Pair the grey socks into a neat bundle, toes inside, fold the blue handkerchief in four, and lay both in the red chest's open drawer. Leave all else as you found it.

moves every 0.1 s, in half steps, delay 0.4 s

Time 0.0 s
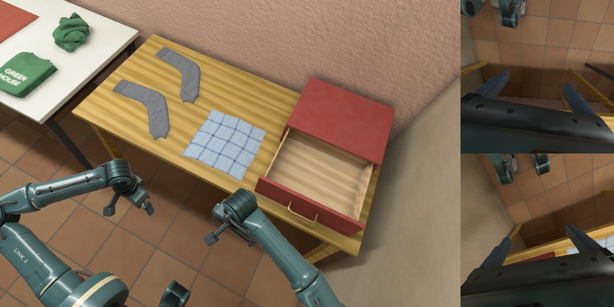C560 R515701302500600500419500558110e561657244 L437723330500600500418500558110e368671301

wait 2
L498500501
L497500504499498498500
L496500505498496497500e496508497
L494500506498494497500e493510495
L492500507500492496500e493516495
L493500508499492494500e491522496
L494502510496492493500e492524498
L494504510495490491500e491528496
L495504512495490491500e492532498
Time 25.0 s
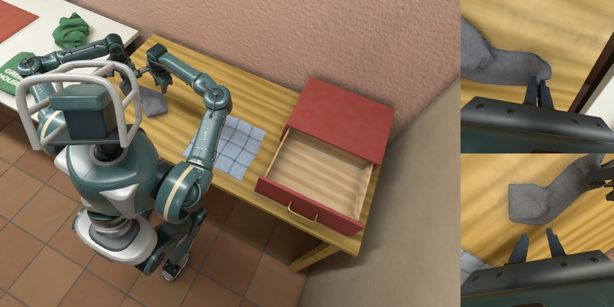C560 R440725459488598518437479574036e503671397 L399738477494600507413492548005e334690442

R620500470494478494500 L569502452515526519500e587444525
R620504470494478494500 L569514452515528519500e599438518
R620508470493480492500 L562530456515526519500e598446512
R617510471493480492505 L553540464514524517500e598468507
R603514475494482494500 L536548475513522516500e581494505
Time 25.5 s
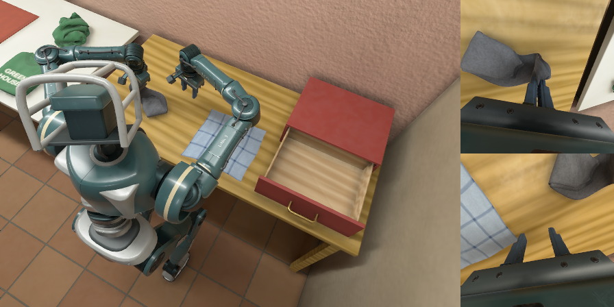C560 R471722451491599511422486562045e525669386 L414728466480595526430468564005e352682450

R587514479495484496500 L523548483512520514510e559498504
R570512482497488495500 L513538486507512508508
R558510486498490497500 L514524483504506503513
R554510486498490497500 L516516475
R557512487498490497504 L521508463500500500511e541492495
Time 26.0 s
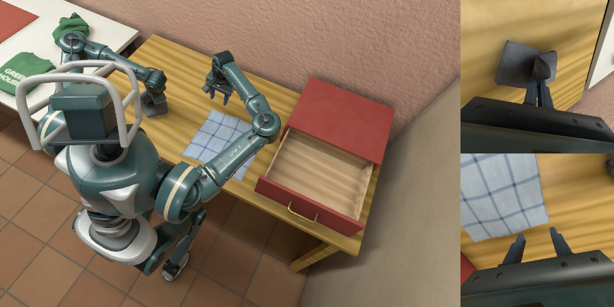C560 R505723443495600504411494545050e539672373 L431736455472585545455447571005e376671454

R554512486498490497500 L525504454e548484492
R550510486496492497500 L525502454e550482488
R532506491 L516502471e534488490
L508500489e514496497
hold
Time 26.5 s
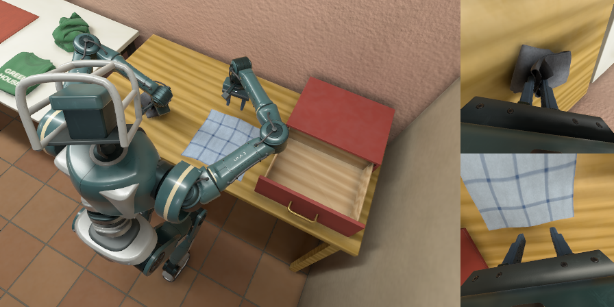C560 R521726439498600501407498536054e545674367 L435742449472582550461443572016e386672454

hold
hold
hold
R497502502 L507478492496496497503
R495504503 L517454481492490493506
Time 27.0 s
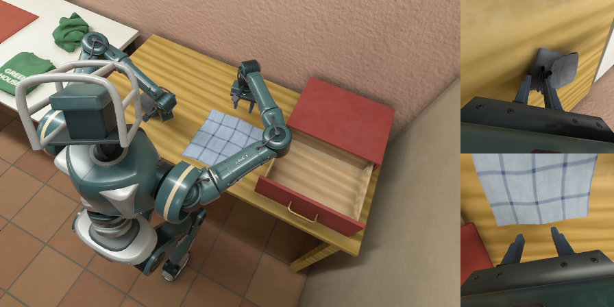C560 R528728437499600500405499532054e546675364 L438743443472582550461443572026e393669452

R490508506 L532436466489484488500e508448482
R486512508 L545434454487480484504e520442475
R488512507502500499500 L562448435484478484500
R492510507 L575472421483474482504
R493506504 L582492413483474482500
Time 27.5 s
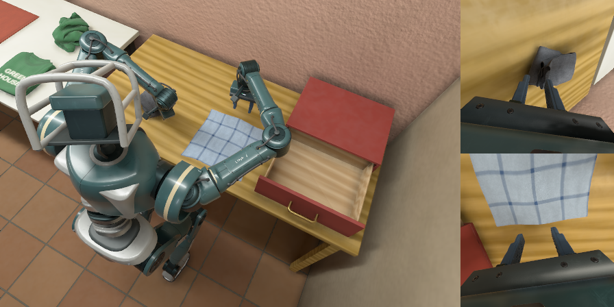C560 R527728437499600500405499532054e546675365 L440737440472585546456447572032e393668452

R491506505 L582498413483476482504
R490508506 L582500413483476482500
R490508506 L582502413483476482504e566510470
R491510505 L584502412483476482500e564508467
R491510505 L582502413483476482504e562510463
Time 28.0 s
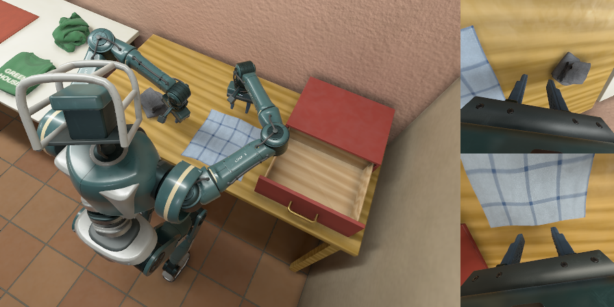C560 R524731439500600500405500532054e545676367 L458728422479594528434465566043e405661446

R493510504499498498500 L580502414483476482500
R493510504 L580506417484478484500
R491518505 L574520424487480484500
R490528506 L561540436488482486500
R493532504 L537554463
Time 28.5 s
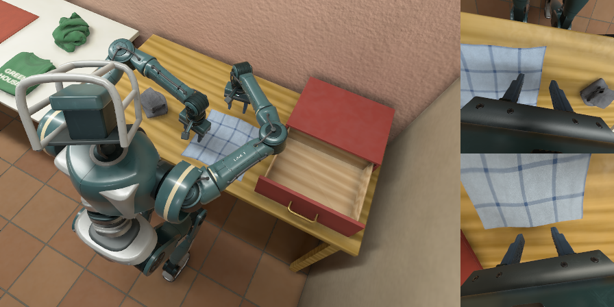C560 R522733440500600500405500532054e544677368 L479728399490599510417486553052e422664438

R497530502 L514556488498496497503
R500520500 L502536499
hold
hold
hold
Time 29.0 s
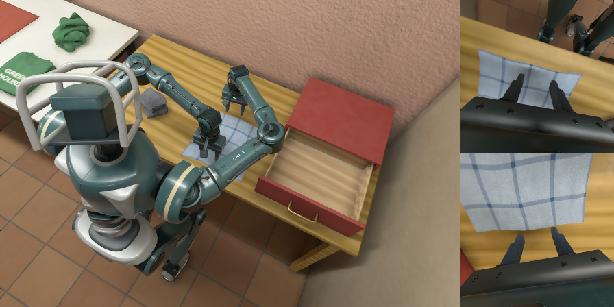C560 R520738441501600500405501531054e543679370 L494735383499600500409500542052e434671430

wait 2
B500497500
B500491500
B500483500
B500479500
B500481500
B500489500
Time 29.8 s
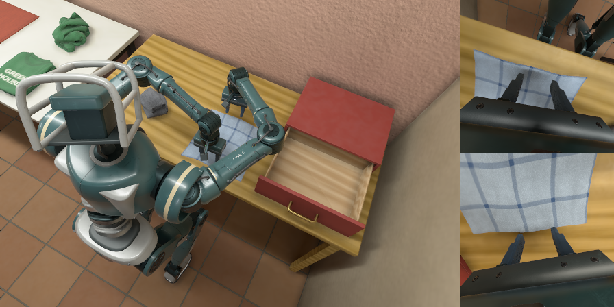C560 R520741441501600500405501531054e543680370 L494740383500600500409500542055e435673430

hold
R498500501
hold
hold
hold
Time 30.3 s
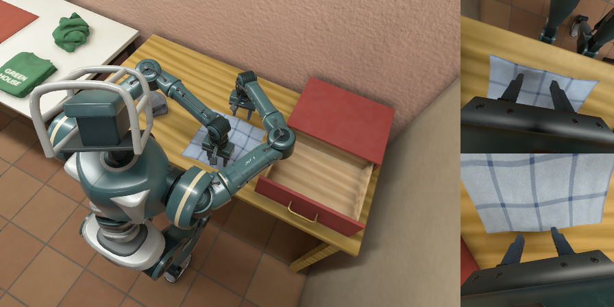C560 R528741437500600500405500531054e551680366 L502740379500600500409500542055e443673426

R500504500 L498506501
R497518499 L493520504
R496534497 L488536507
R495540496 L486542508
R496536497 L486538508
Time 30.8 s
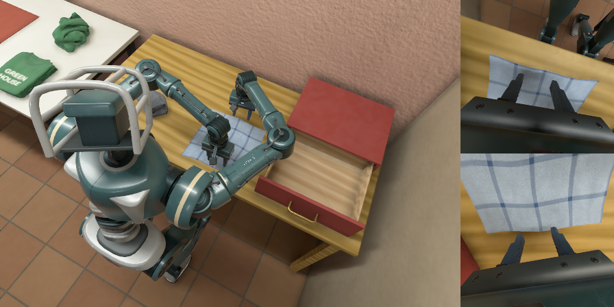C560 R527741437501600500405501531054e551680367 L502740379500600500409500542055e442673426

R497524499 L493526504
R499514498 L497514502
R502508499 L500508500
R502510499 L500508500
L500508500
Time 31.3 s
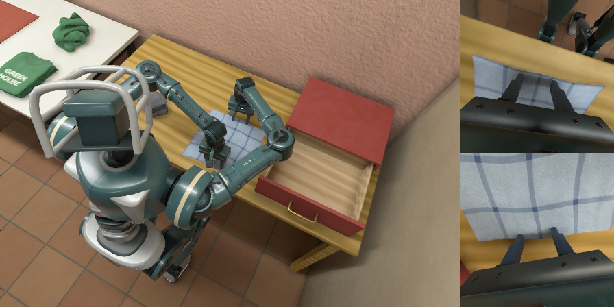C560 R527749437501600500405501531054e551684367 L499749381500600499409500542055e441677428

L500510500500500500497
L500510500500500500490
L502508499
L502508499499500498509
hold
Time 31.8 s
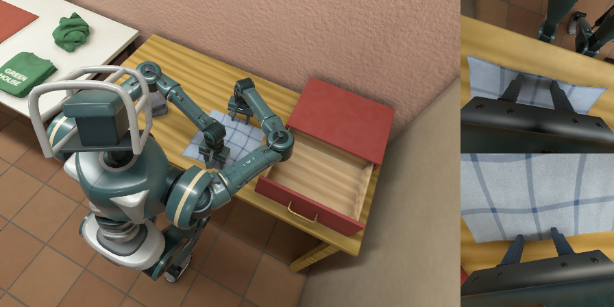C560 R527750437500600500405500531054e551685367 L498750381500600500409500542055e441678428

hold
L498508501498500501500
hold
hold
hold
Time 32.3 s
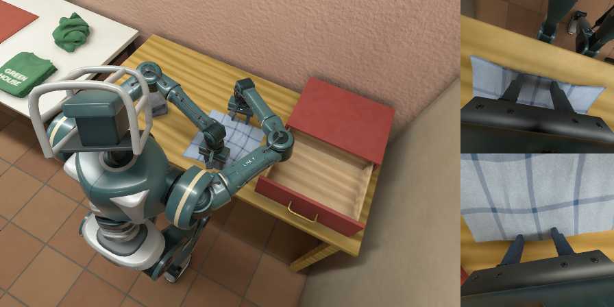C560 R527750437500600500405500531054e551685367 L498750381500600500409500542054e442678428

hold
L498508501501500502500
hold
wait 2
R502508499500500500493 L498508501498500501494
R501510497
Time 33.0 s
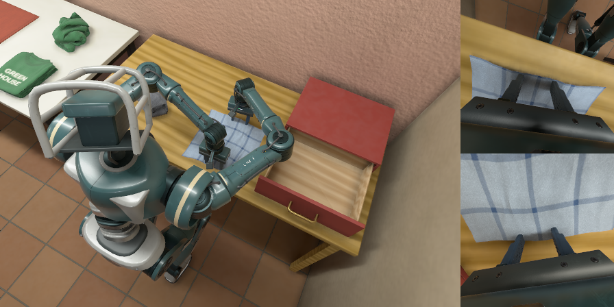C560 R527750437500600500405500531054e551685367 L498750381499600501409499541054e442678428

R501510497498500501490 L499508498498500501490
R499508498498500501493 L500508500
R500510500498500501490 L500508500500500500494
hold
R502510499500500500492 L499506498500502500493
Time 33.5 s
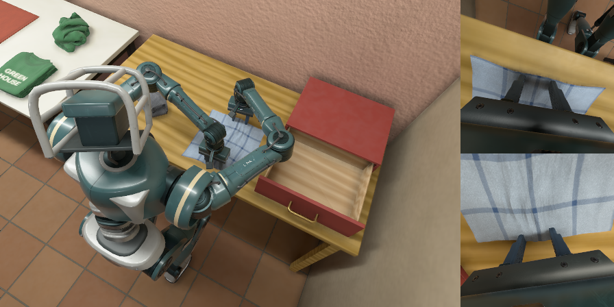C560 R526750437500600501405500531044e551685367 L498750381499600500409499541044e442678428

L500508500
R502508499500500500493 L500508500498500501493
hold
R500510500498500501493 L499508498499500503493
L500508500
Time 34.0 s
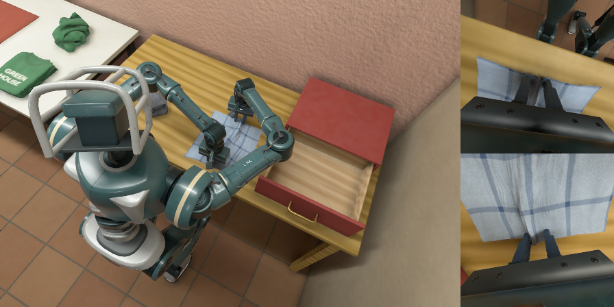C560 R526750437500600500405500531026e551685367 L498750381500600501409499542027e442678428

R500510500500500500495 L500508500500500500495
hold
R502510499500500500495 L499508498498500501495
hold
R503508501 L500508500
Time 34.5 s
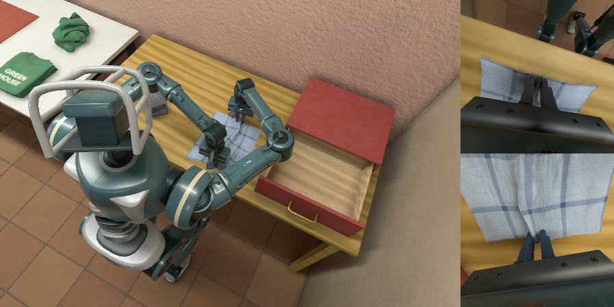C560 R526750437500600500405500531009e551685367 L498750381499600500409499541010e442678428

hold
hold
R503484501500504500500 L501482502500502500500
R504456503500506500500 L501454502500504500500
R503422505500508500500 L502422503500504500500
R501404506499510498500 L498404505498504501500
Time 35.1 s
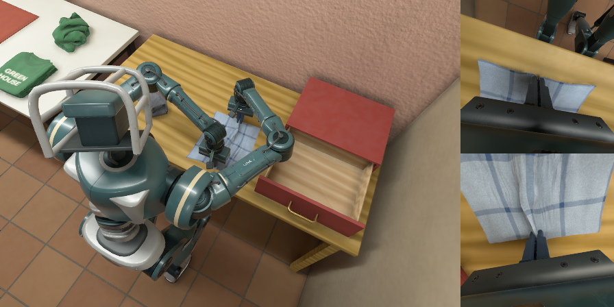C560 R526750437500600500405500531002e551685367 L498750381499600500409499541002e442678428

R499396507497512499500 L498396508498504501500
R499396510498512501500 L493394508499504498500e481448499
R494396510500512500500 L491396509499504498500e478448498
R486406512500510500500 L486406512499504498500e476456502
R469458522497508495500 L468458520498504497500e461482524
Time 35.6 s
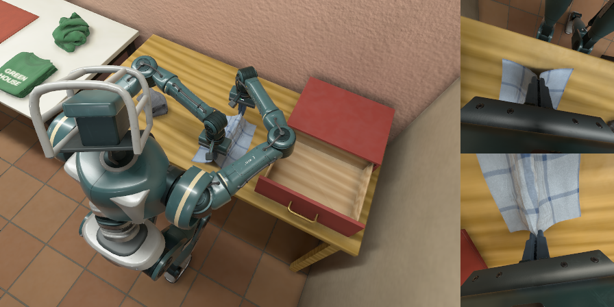C560 R527733438501600500407501538002e551679366 L498733382499600500410499544002e440672428

R449518531494504490500 L446518530495502491500
R435560536493502488500 L435560536494500490500
R435570536495500487500 L434570537494498490500
R434572534496500489500 L434572534494500490500
R433568535494500490500 L433570535494500490500
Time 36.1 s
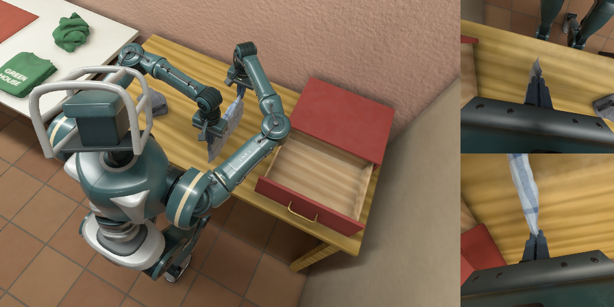C560 R522714442502600498411503546002e544668370 L493714386502600499412502547002e433661430

R429568537494500490500 L429568537496500489500
R431566536495500487500 L429566537496498489500
R432566534496500489500 L432566538494500490500e398542527
R436562533494500490510 L435562536494500490506
R445550528495500491506 L445550528495500491500
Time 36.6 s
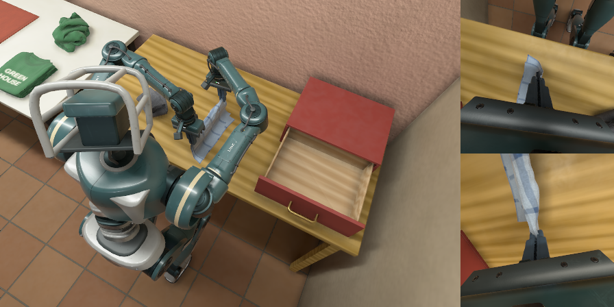C560 R505731451513599492412515546002e530674385 L476731395512599493413514546002e412672446

R454536524498500492513 L455538523497500495516
R467518518 L467520518
R472508516500500500516 L472506516502500499511
R474500515 L472500516
R469494518503498501500 L469496515500500500500
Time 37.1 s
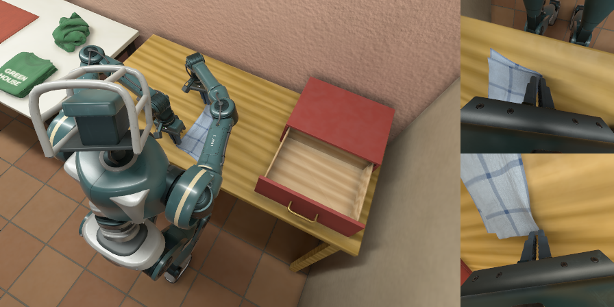C560 R489747459522597487414525545006e506684397 L459746403522597488414525545011e386683452

R469492515 L470494517
Re470526500 L481496511
R496502500e488524500
Re497522502
R500502500e496524500
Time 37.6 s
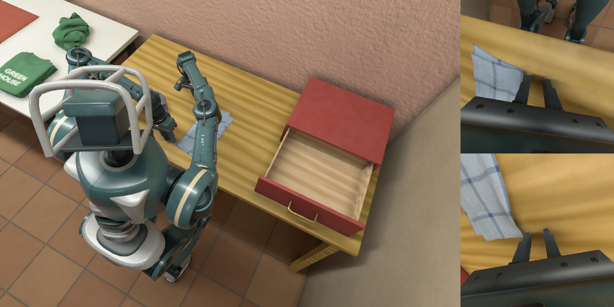C560 R481747464523597488414526545026e492688399 L452747408523597488415526545026e374685451

R500500500
hold
R502498499500502500504 L500498500500500500505
R507482496503510501500 L498484501503512496500
R516466491505524504510 L497466504508528493508
R530454476507540505500 L508454510512544489500
R539452460508550507509 L519452517516554487507
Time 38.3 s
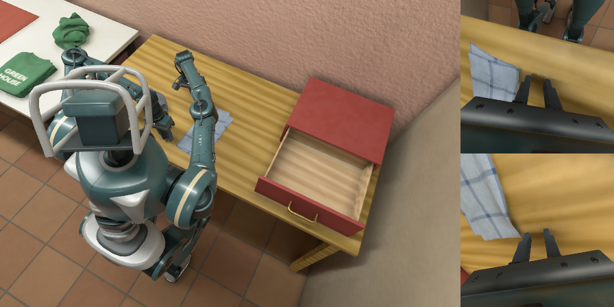C560 R479747464523597489414525545026e489688399 L450747409522597488415526545026e371685450

R548462443508560507500 L529462523516556487500
R551476431509566509508 L533476523516554487506
R554484417509568509500 L539486524515552485500e517496502
R556486412509568509509 L544488526515552485507
R556490412509570509500 L546490529514552488500
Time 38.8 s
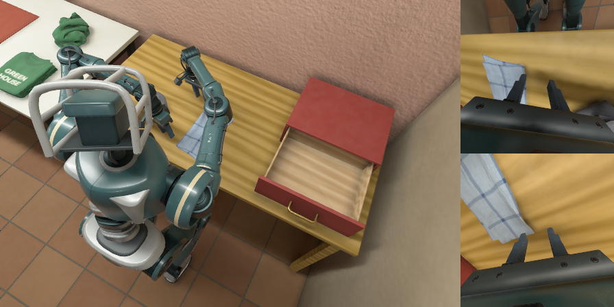C560 R485739459517598488428520566045e505681397 L451739411526596488433526569046e369682449

R554492413509570509508 L545494532514552488508
R544498418509568509500 L545500532516552487500
R527508425508566507506 L547506531516554484508
R502524442507558508500 L548518533516558484500
R481534453506552506504e526506465 L550530536516560484505e531522501
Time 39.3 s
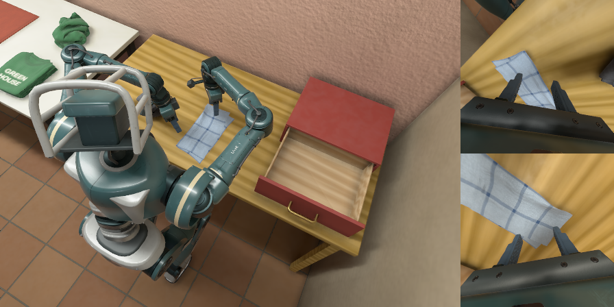C560 R499734439504600492477509597063e537676380 L462734417531594487475521595059e373682450

R470536466505542504500 L541534532516552487500
R470530475505532504500 L532530524514542488500
R482520487502520503500 L517518514508524493500
R493508495501508502500 L507506505503510498500
hold
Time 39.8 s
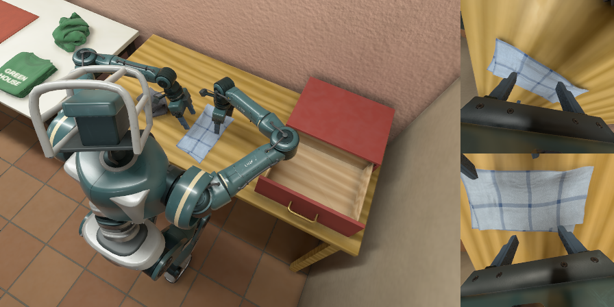C560 R503737422495600501531501595080e553677363 L475737426535592483527508596080e381687452

hold
R500502500 L498502501
R500512500 L497512499
R501522497 L498522497
R500528496 L500528496
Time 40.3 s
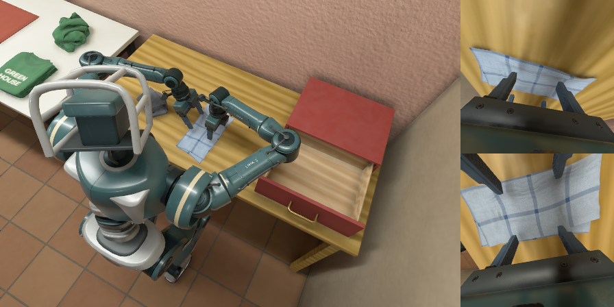C560 R499742418493600504546499589080e553678362 L479741429536591481546500589080e384690452

R500530496 L500528496
R500522496 L501522497
R499512498 L502514499
R500508500 L503508498
R498508501 L503506498
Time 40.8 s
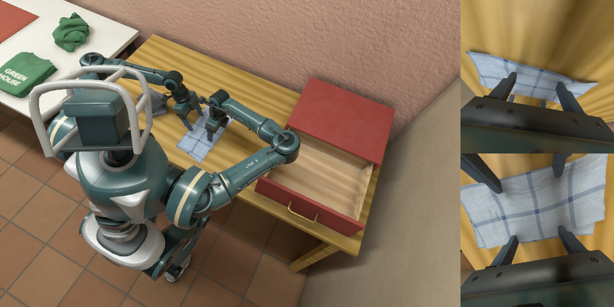C560 R499745418493600504546499589080e554680362 L479745428536591481546500589080e384692452

R500508500 L502508499
R500508500
hold
hold
R500508500
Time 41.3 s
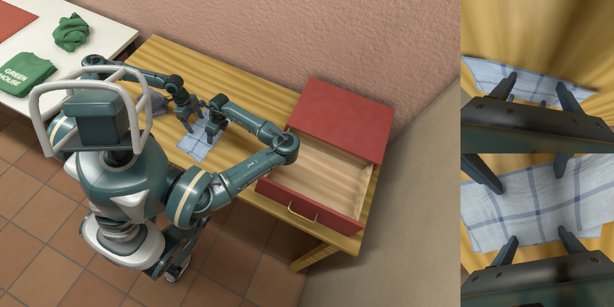C560 R499749417493600504546499589080e554681362 L479748428536591481546500589080e385693452

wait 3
R498508501500500500500 L500508500498498501500
R498506501500500500492 L500508500500498500492
hold
R500508500500500500490 L500508500499500503490
R500508500500500500493
R500506500500500500490 L500508500498500501490
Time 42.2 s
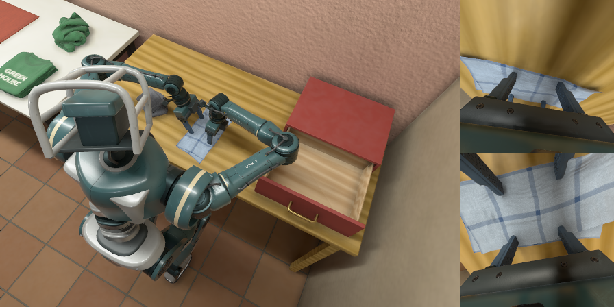C560 R499749417493600504546500589080e554682362 L479748428537591482546499589080e385693452

R502508499
R502508499500500500490 L499508498498500501492
hold
R500506500500500500492 L497510499499500503492
R501508502 L499508498
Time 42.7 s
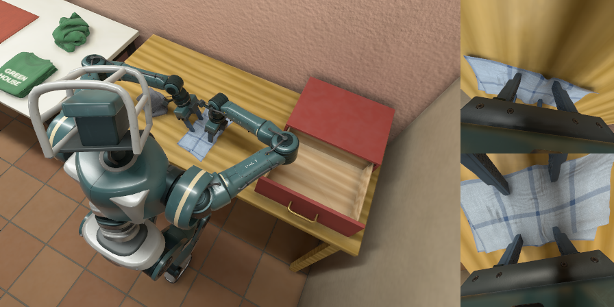C560 R498749418494600503546500589061e553682363 L479748428537591482545499589063e385693452

R503508501500500500493 L499508498499500503493
R500508500 L497510499
R500508500500500500492 L498510501500500500492
hold
R502508499498500501493 L500508500499500503493
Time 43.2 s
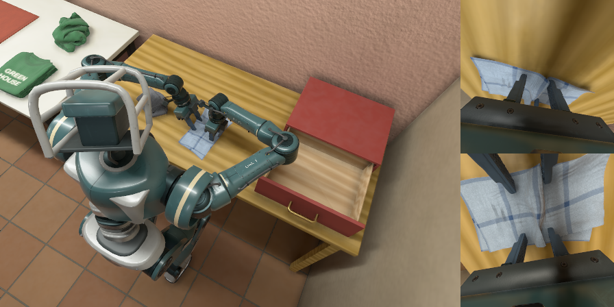C560 R499749418494600504546500589043e554682363 L480748428537591482545499589043e385693452

L498510501
R500508500500500500492 L498510501499500503492
R502508499 L499508498
R501508497498500501494 L500508500498500501494
L500510500
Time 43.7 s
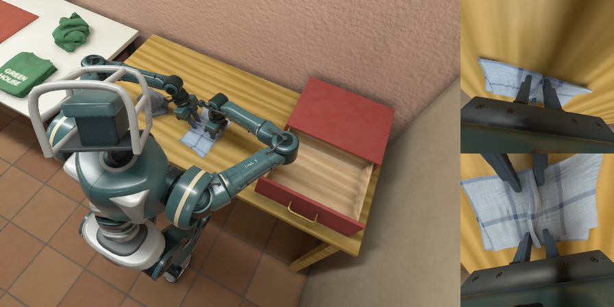C560 R498749418494600504546500589024e553682363 L480748428538591482545499589024e385694452

R499508498498500501495 L497510499501500502495
L497508499501500502495
R501508497 L499508498
hold
hold
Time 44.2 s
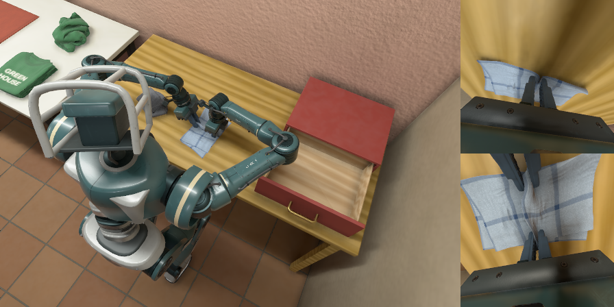C560 R499749418493600504546500589006e554682363 L480748428537591482545499589011e385694452

hold
R501492497 L499492498499502503500
R501474497497502499500 L499476498497504504500
R500460500 L502462499
R500454500 L500454500
R500440500 L500436500
R502422499 L500420500
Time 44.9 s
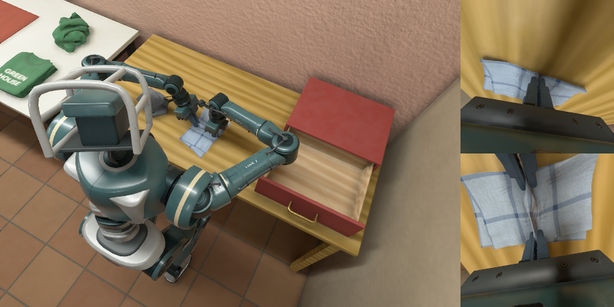C560 R499749418493600503546500589003e554682362 L479748428536591482546499589003e385693452

R502408503 L502406503e503452498
R506400510 L507398508e505448497
R509400520500494500500 L508398514500496500500e509450495
R514402529500490500500 L512402521500490500500e512452493
R518406536500486500500 L516406528498488501500e516454491
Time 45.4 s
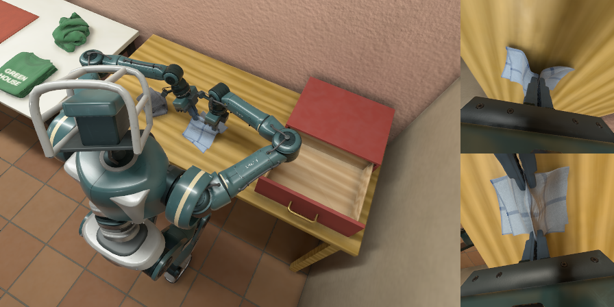C560 R499734417494600503547500588003e553675361 L480734428535592481547500588003e385687452

R521408541500486500500 L518408531498486501500
R522412540499486498500 L518410531499486498500
R520418539501486497500 L516418528500488500500
R516434532502488499500 L513434523500490500500
R513452523500492500500e477476513 L510452517500492500500
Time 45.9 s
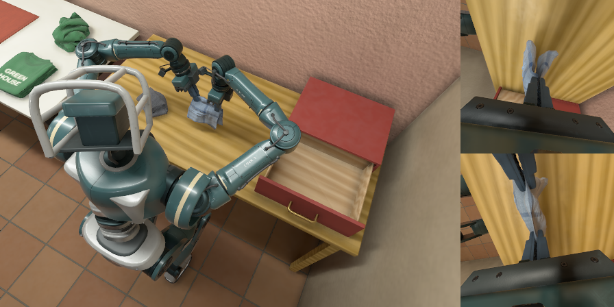C560 R502708423493600502541501591003e549665362 L482708432536592483541501591003e389674450

R507474512 L506474510
L502490503
hold
hold
hold
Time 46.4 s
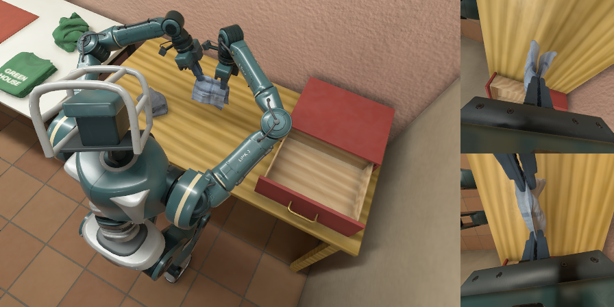C560 R506689432493600501531501595003e542658367 L486689439537592487532501595003e394665448

hold
hold
hold
hold
hold
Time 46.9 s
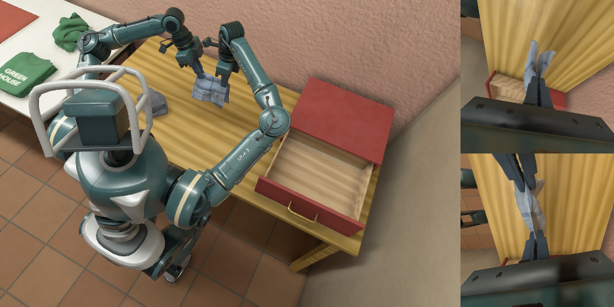C560 R506688433493600501531501595003e541657368 L486688439538592487531501595003e394665448

hold
hold
B501497496
B502491491
B503485485
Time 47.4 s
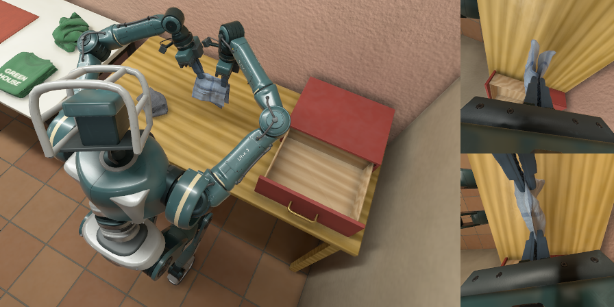C560 R506688433493600501531501595003e541657368 L486688439538592487531501595003e394665448

B503480479
B504475474
B505471469
B505467466
B505465463
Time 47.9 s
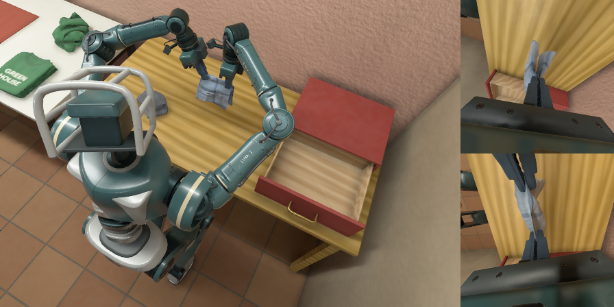C560 R512688430493600501533501594003e545657364 L492688437537592486533501594003e400665448

B506463462
B506462460
B506462460
B506463461
B506464463
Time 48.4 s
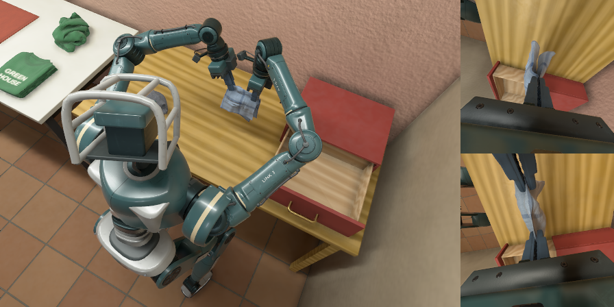C560 R536688415493600502544501590003e562657346 L517688424536592482544501590003e427665445

B505467465
B505470468
B504475473
B504479478
B503484483
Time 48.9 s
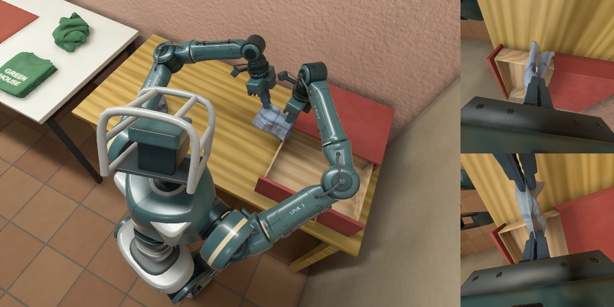C560 R562688395494600503555501584003e581657320 L545688406533592478555501584003e461665438

B502489488
hold
hold
hold
hold
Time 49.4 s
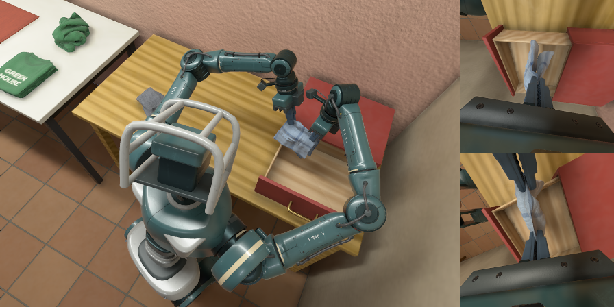C560 R581688376494600504563501578003e591657302 L564688390530592474563501578003e483665430

hold
R500500500
hold
hold
hold
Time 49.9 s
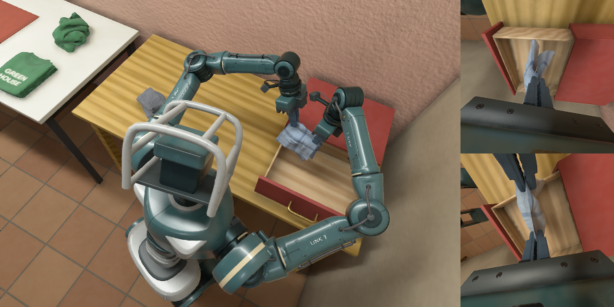C560 R583688374494600504564501577003e591657301 L567688388530592474564501577003e485665429

hold
hold
hold
hold
hold
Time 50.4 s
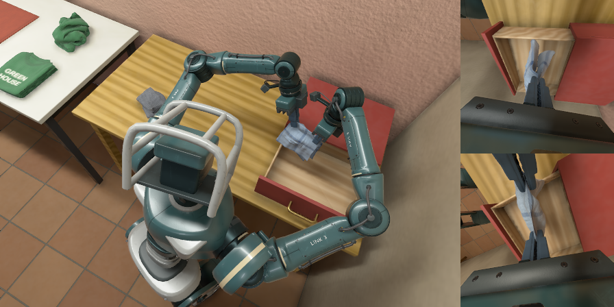C560 R583688374494600504564501577003e591657301 L567688388530592474564501577003e485665429

R527504494500496500500 L524504494500496500500
R556508489500492500500 L551510485500490500500
R585514485500488500500 L578516475500486500500
R596518483500484500500 L590518473500484500500
R604518481502482499500 L596518472500482500500
R606518480502482499500 L598520471502482499500e569494432
